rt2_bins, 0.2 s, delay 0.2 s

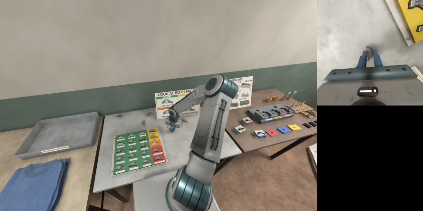R 494 -106 21, 0 0 -100, 57 82 0, 19. Base. Camera 4 130 787, 71 -18 -68, -24 -97 0

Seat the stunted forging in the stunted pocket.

0 122 140 139 128 128 103 255 128 128 128
